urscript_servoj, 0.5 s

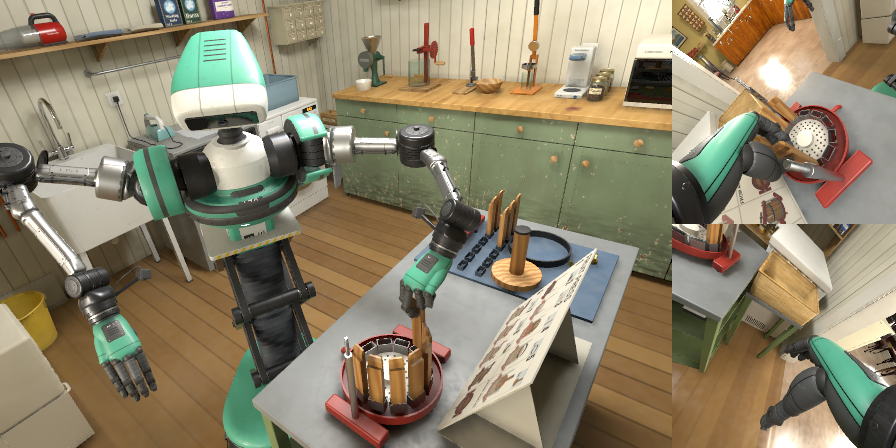R joints 25 116 -48 135 -118 20 -141, 367 -346 136, 0 -1 -100, 96 26 0, 96, tips 15 -12 123, 21 105 125, 4 106 125, -12 107 122, -28 104 102. L joints 98 57 -98 81 125 -65 -66, 542 241 187, 0 0 -100, -18 98 0, 9, tips 15 -36 124, 24 -60 125, 6 -60 125, -10 -42 56, -22 -42 51. Torso joints 257. Base. Camera 1110 -140 808, -81 30 -50, 41 91 -10
servoj([0.4298, 2.0308, -0.8350, 2.3568, -2.0649, 0.3409, -2.4681]) # right
rq_move(0) # right
set_thumb([0.015, -0.012, 0.123]) # right
set_index([0.021, 0.105, 0.125]) # right
set_middle([0.004, 0.106, 0.125]) # right
set_ring([-0.012, 0.107, 0.122]) # right
set_little([-0.028, 0.104, 0.102]) # right
servoj([1.7105, 0.9921, -1.7105, 1.4066, 2.1888, -1.1318, -1.1460]) # left
rq_move(230) # left
set_thumb([0.015, -0.036, 0.124]) # left
set_index([0.024, -0.060, 0.125]) # left
set_middle([0.006, -0.060, 0.125]) # left
set_ring([-0.010, -0.042, 0.056]) # left
set_little([-0.022, -0.042, 0.051]) # left
set_torso([0.257])
set_base([0.000, 0.000, 0.0000])

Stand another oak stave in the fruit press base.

servoj([0.4289, 2.0301, -0.8345, 2.3559, -2.0641, 0.3407, -2.4690]) # right
set_ring([-0.013, 0.107, 0.122]) # right
servoj([1.6822, 1.0041, -1.7092, 1.4260, 2.1875, -1.1070, -1.1539]) # left
rq_move(255) # left
set_thumb([0.016, -0.048, 0.121]) # left
set_index([0.023, -0.052, 0.123]) # left
set_middle([0.005, -0.054, 0.122]) # left
set_ring([-0.011, -0.042, 0.056]) # left
set_little([-0.021, -0.041, 0.052]) # left
